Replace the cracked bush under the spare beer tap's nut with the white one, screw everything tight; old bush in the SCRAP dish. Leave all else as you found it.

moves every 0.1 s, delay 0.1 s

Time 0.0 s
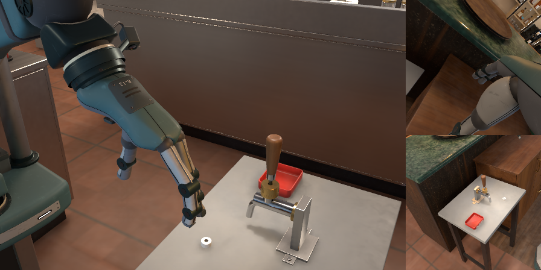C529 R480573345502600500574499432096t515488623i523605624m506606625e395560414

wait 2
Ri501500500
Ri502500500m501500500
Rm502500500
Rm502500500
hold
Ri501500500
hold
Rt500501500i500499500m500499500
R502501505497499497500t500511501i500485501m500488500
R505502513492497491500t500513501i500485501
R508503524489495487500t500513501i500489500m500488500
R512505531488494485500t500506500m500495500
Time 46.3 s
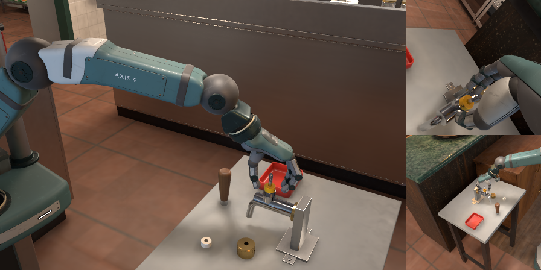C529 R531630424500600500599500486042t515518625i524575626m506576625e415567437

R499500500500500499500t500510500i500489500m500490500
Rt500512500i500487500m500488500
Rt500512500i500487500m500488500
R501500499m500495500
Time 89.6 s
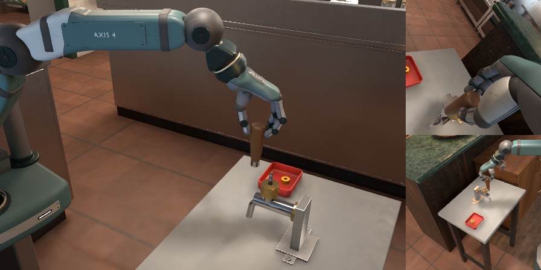C529 R525600432500600500599500490025t515526624i524565625m506566625e407561440

R517487479500503500500
R511500485
R506509492500501499500
R502508497
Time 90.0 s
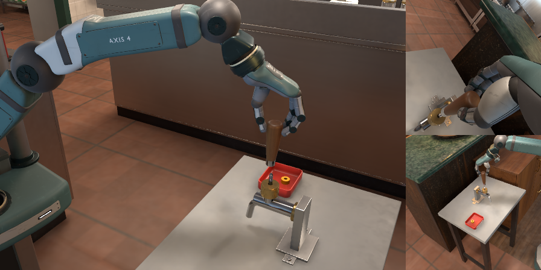C529 R531597425499600500599501486025t515526624i524565625m506566625e417568437

hold
hold
R499500499
hold
hold
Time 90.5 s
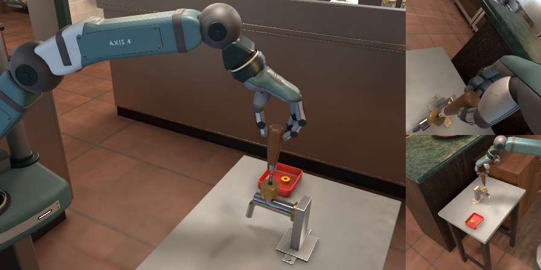C529 R531599424500600500599500486025t515526624i524565625m506566625e417568437

R500503499500500500500
R500506499
R500507498
R500506499t501510498i499496499m500494498
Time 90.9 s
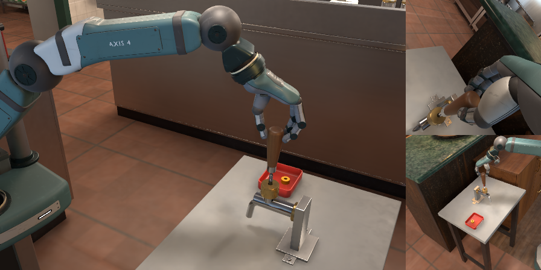C529 R531600424500600500599500486025t515526624i524565625m506566625e416568437

R499505499t500508499i499497499
R499504500
R499504501m500495498
R499503502501501500500
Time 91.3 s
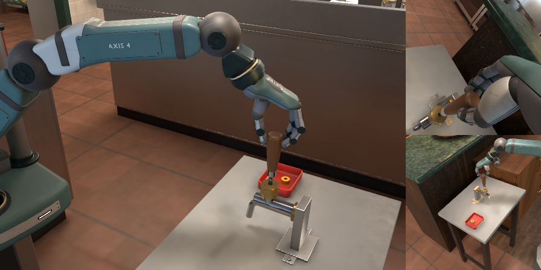C529 R531602424500600500599500486025t515525624i523565625m506566625e416567437

R499502501504506499500
R499501499508511499500
R499501498510515498500
R499501498511516497500t501510498i500495499m500494498
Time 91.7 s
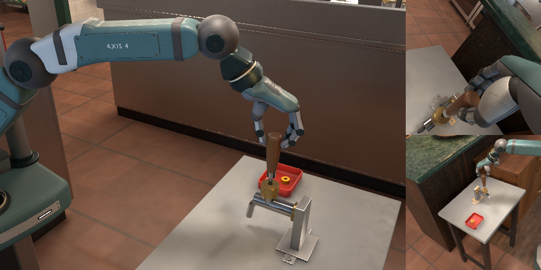C529 R531603424501600505598500478025t515525624i523566625m506566625e415566437

R498501498511516496500t502511497i499494499
R498501498511515496500t502512497m500493498
R498501498511515495500
R498501498511514494500i499493498
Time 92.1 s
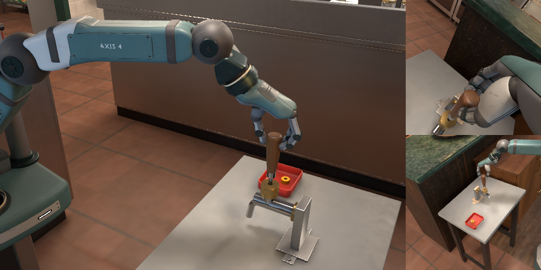C529 R531603424509598520590500457025t515526624i524566626m507566625e411564437

R498501498511514493500
R498501498510513493500t501510497i499494498
R498501499507508496500t501509498i499495498m500495498
Rt501508499i499496499m500495499
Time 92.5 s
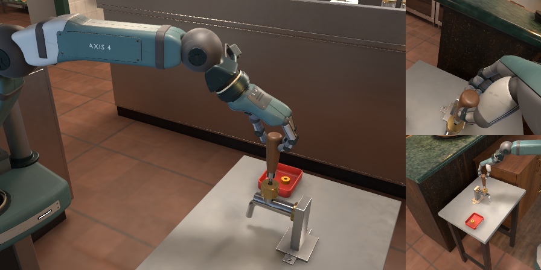C529 R530603424523592531580500440025t515526624i524565626m507565625e406560437

Ri499495499
R499500500500500500500t501510498i499494499
Rt501512497i499493498m499493498
Rt501509498i499495499m499495498
R500500500499499500500t500503499i500498499m500498499
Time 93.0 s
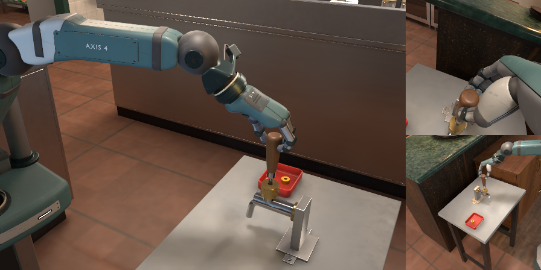C529 R530603424525591532578500438025t515526624i524566626m507566625e405560437

R500500500498498501500t500498500i500501500m501501500
Rt500496500i500503500m501503500
Rt500495500i500505500m500505500
Rt500484500i500517500m500518500
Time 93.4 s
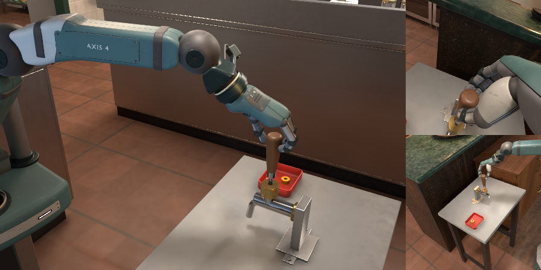C529 R530603424524592531580500440030t515523624i524568626m507568625e405560437

Rt500475500i500527500m499527500
R500499501499499500500t500478500i500524500m499524500
R502499501494492504500
R503498502488484508500i500504499
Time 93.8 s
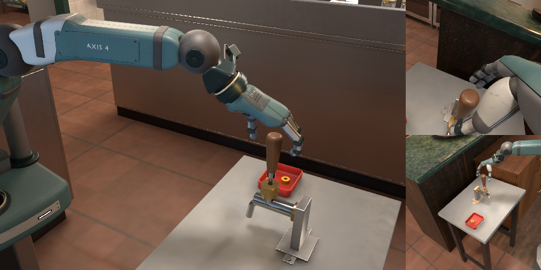C529 R530603424523592530580500441081t515499625i524596626m506595625e405560437

R504498502484478509500
R503497503483476508500
R502497503482475506500
R500498504483476505500
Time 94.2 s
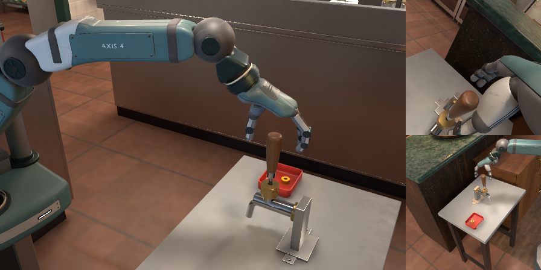C529 R531603424504599513595500467086t515496624i524597625m506597625e413565436

R490499504489484503500
R479499504
R476498503
R481499501
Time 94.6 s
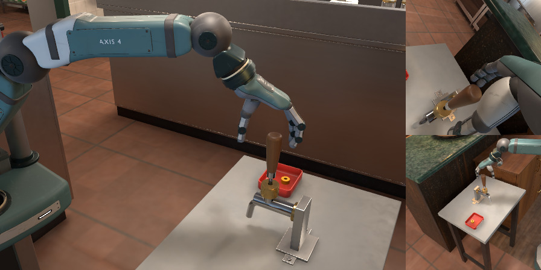C529 R526602425500600500599500486086t515496624i524597625m506597625e411564437

R488501494500501500500
R490500486500503500500
R488500484m500498500
R485500488500503500500i497492502
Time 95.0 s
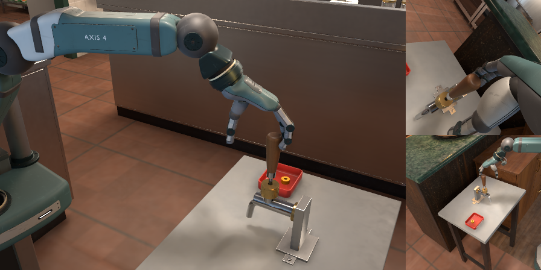C529 R521602422500600500599500484090t515496624i526605623m506598625e405560438

R483500498500501500500i498489503
R483499507i499488503
R487500516500497501500i501489502
R492500522500496501500i502493501
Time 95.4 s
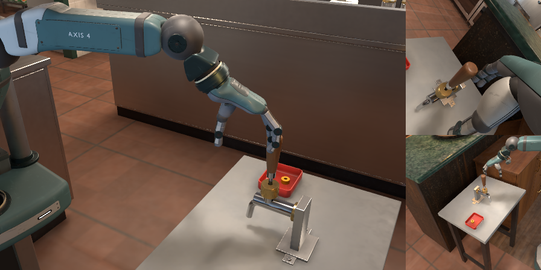C529 R514602421501600500598499482086t515496624i520596626m506597625e399556438

R501501525500495501500
R507500522500496500500i502502500
R515502520500496500500i502505499m502503500
R521503518i501505499m506507500
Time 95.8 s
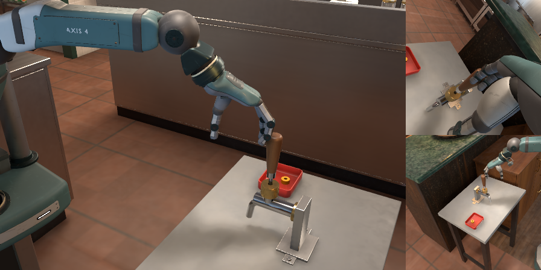C529 R514601428501600500599499486079t515496624i523593626m502589625e397555440

R522506511m506513500
R520508501500499502500i500502500m506521500
R515508489500501502500m503526500
R509507479500503502500m500524499
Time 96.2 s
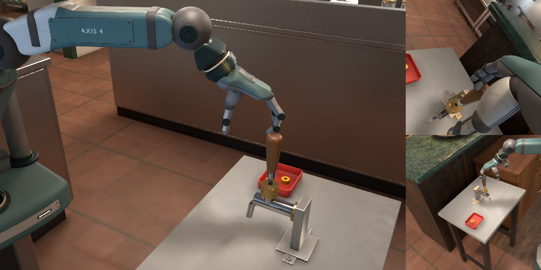C529 R520601431501600500599499489083t515496624i524597625m511592625e402558440

R500502474501505501500m497512498
R493499478500505500500m497499500
R489500482500504500500i498496501m497491501
R485499488i497492502m498490502
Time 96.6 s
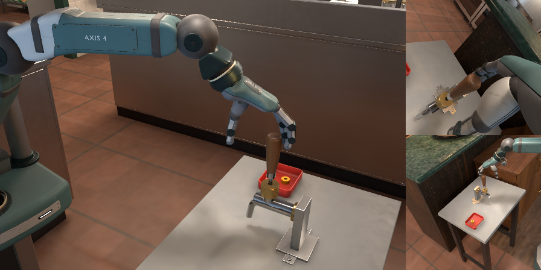C529 R521603422500600500599500484095t515496624i526605624m508607624e405559438

R483499498i498489502m499493501
R483499507500499500500i500488502
R486500516500497500500i501490502
R492500522500496501500i502494501
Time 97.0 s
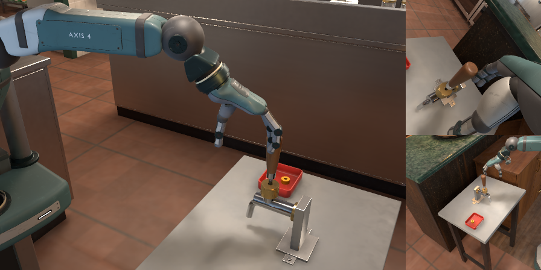C529 R514603421500600500598500482085t515496624i520595625m507598625e399556438

R501501525500495501500
R508501523500495500500i502503500
R514502520i501505500m502503500
R520503518i501505499m504508499
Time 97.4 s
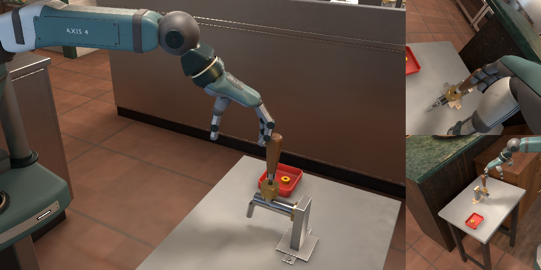C529 R514602428501600500599499487080t515496624i523593626m502588626e397555440

R522505510m504515499
R520508499m504521500
R514508488500501502500m503525500
R508507478500504502500m502525499
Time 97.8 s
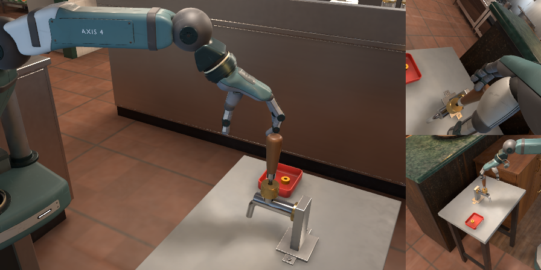C529 R520602431501600499599499489083t515496624i524597625m510591625e402558440

R500502473501505501500m499512498
R494499477500504500500m497502500
R489499482500503500500m496492501
R485499488500503500500i497492502m497489502
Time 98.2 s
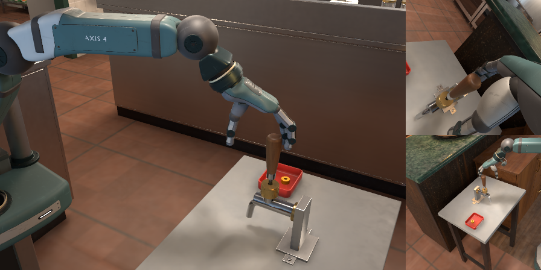C529 R521603422500600500599500484095t515496624i526604623m509608624e405559438

R482499498500501500500i498490503
R483499508500499500500i500489503
R487500516500497500500i501490503m500498500
R492500523500496500500i502494501
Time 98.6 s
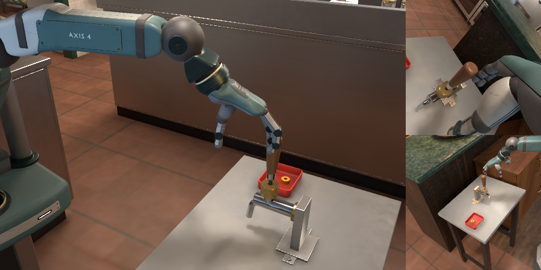C529 R514603421500600500598500482086t515496624i520596626m507598625e399556438

R501501526500495501500
R507500523500495501500i502502499
R515502519i502505499m502503500
R521504517i501505499m503509500
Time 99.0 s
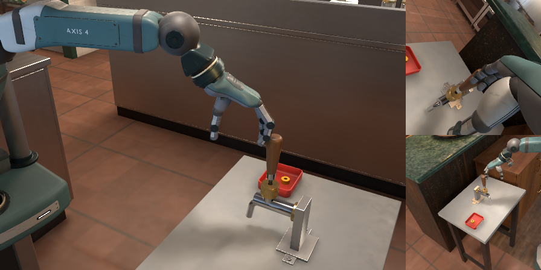C529 R514602428501600500599500487079t515496624i523593626m503587625e397555440

R522506509500498501500m503516500
R519508499m504522500
R514508487500501502500m503526499
R509506478501504502500m501524498
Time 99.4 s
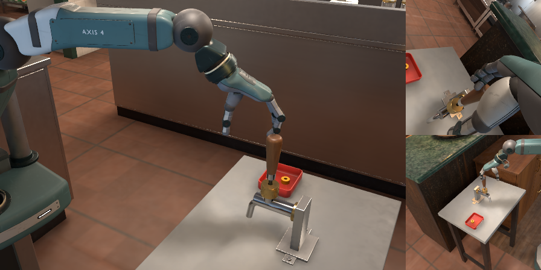C529 R521602431501600499599499489084t515496624i524597625m510593625e403558440

R508501481
R510499491m497498500
R509500497m497491502
Rm497490502
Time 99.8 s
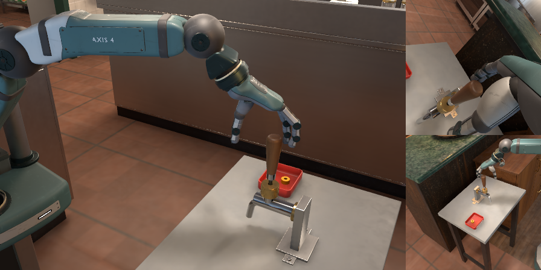C529 R525603425499600500599501486091t515496624i524597625m508606624e408561438

Rm499493501
hold
R500501500
R495500501
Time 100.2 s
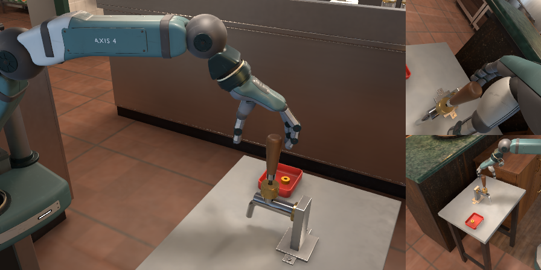C529 R525603425500600500599500485086t515496624i524597625m507598625e409562438

R489500501
R488500495500501500500
R490500487500502500500
R490500485500503500500m500497500
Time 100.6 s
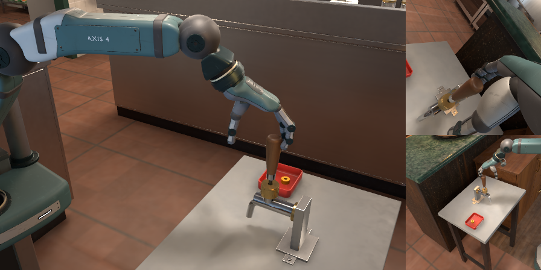C529 R522604424500600500599500485090t515496624i525602624m507600625e406560438

R487499487i498493502
R485499494i498490502
R484500501i500488503
R486500509500499500500i501489502
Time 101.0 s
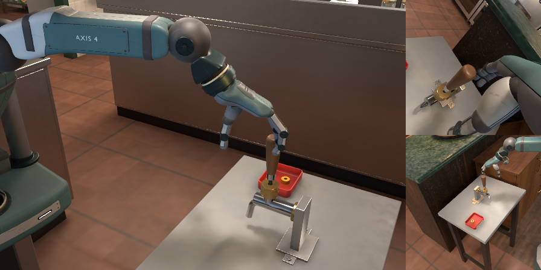C529 R517604420500600500598500482088t515496624i521601624m507597625e402558437

R488500514500498500500i502492502
R490500511i503497501
R491500503i503500500
R500500490500501500500i501504499
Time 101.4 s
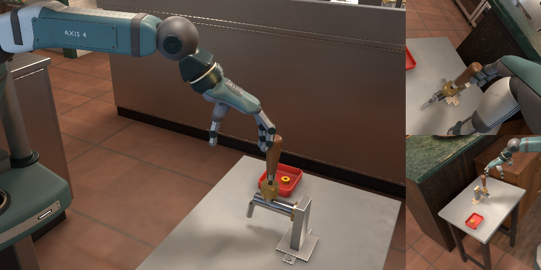C529 R512604423500600500599500483083t515496624i524592627m507597625e396555439

R513500482500503500500i500505499
R525501486i499505499
R528501497500500500500
R525500512500497500500
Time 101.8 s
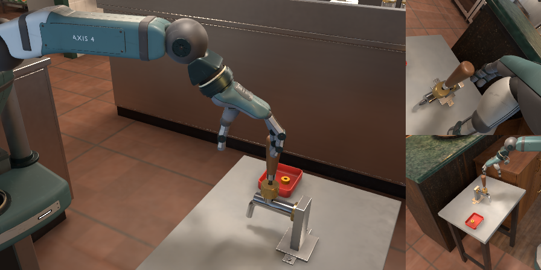C529 R518604418500600500598500481086t515496624i524597625m507597625e401557437

R519499522500495500500
R511499519
hold
hold
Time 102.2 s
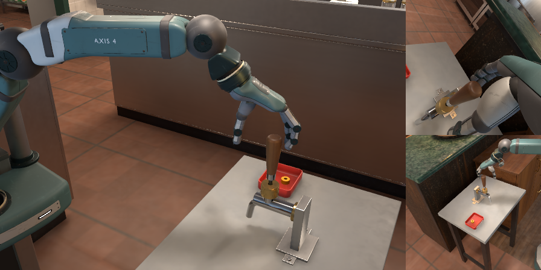C529 R525603425500600500599500486086t515496624i524597625m507597625e409562438

hold
R504501502491488500500t500505500i500495500m500495500
R508501503483476500500t500512500i500488500m500487500
R509502503478470499500t500512500i500488500
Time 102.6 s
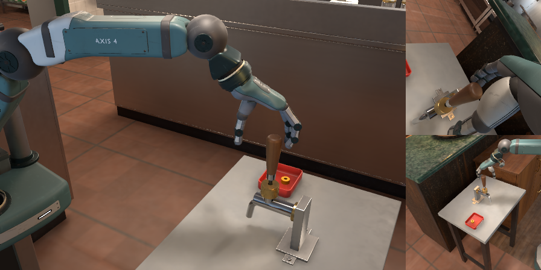C529 R526604425500600493600500496080t515499625i523594625m507594625e409562438

R508502503477470496500t500511500i500488500m500488500
R506502503476471493500t500511500i500488500m500488500
R505502503478475492500t500510500i500488500m500488500
R503501502486484494500t500510500i500488500m500488500
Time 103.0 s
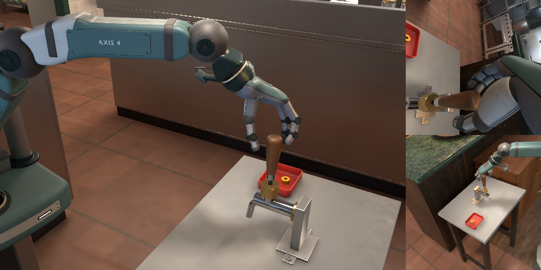C529 R530604425515592463593500537049t515514625i524578625m507578625e409562439

Rt500509500i500488500m500488500
R500500500499499500500t500510500i500488500m500488500
R500500500500500500500t500511500i500495500m500495500
Rt500503499i500498499
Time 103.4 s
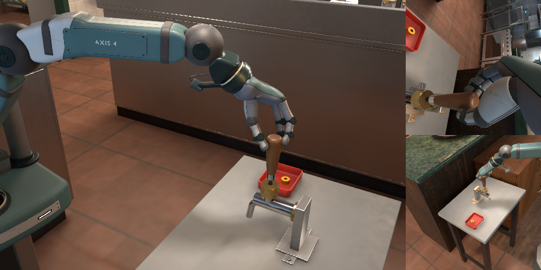C529 R531604425522588457589500545027t515524625i524565626m507565626e407561440

Rt501514496i499493498m499494497
Rt502523492i498487496m499488494
Rt502527490i498486495m499486493
R500499500501501500500t503528490i498484495m499485494
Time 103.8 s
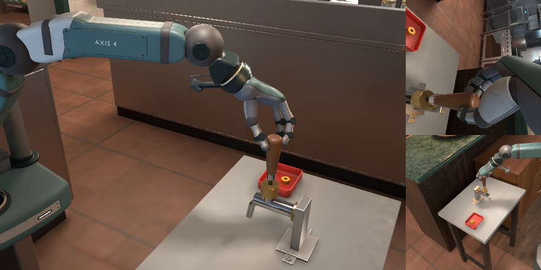C529 R531604425522588457589500545024t515525624i524564625m506565625e407561440

R501499499505505502500
R501498498510511505500i498485495
R502498498513514506500
R502499497513515505500
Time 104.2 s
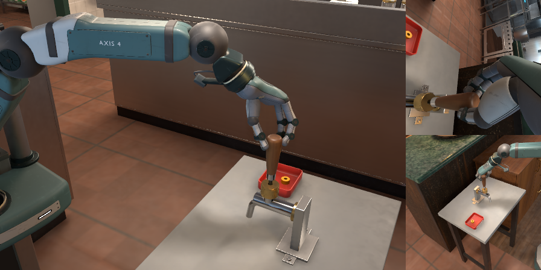C529 R531604425514592464593500536024t515525624i525563625m506564625e409562440

R501499497512515504500
R501499497512516503500
R501499497512516502500
R500498497512516501500
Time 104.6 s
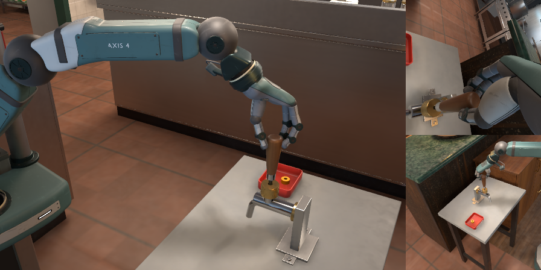C529 R531605425503598479599500516023t512525624i525562625m505564625e414566438

R500498497512517501500t507529490
R500499497512517500500
R500499497512517499500
R499499497512517499500t510528490i496486495
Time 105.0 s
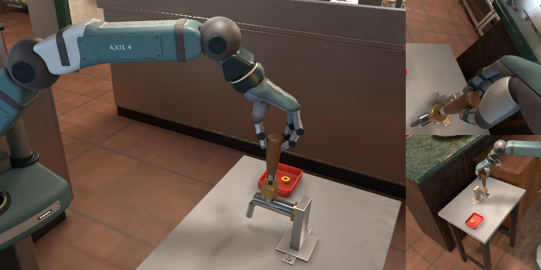C529 R531605424500600495600500493023t511526624i525562625m505564625e415567437

R499499497512517498500
R499499497511516498500
R498499497511516497500
R498499497512517496500
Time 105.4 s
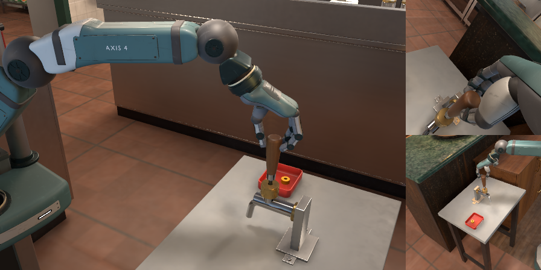C529 R531604424503599511596500470023t511526624i524563625m505564625e414566437

R498499496512517495500t511529490
R497500496512516494500
R497500497511516493500t513528490i497485494
R497500497512516493500
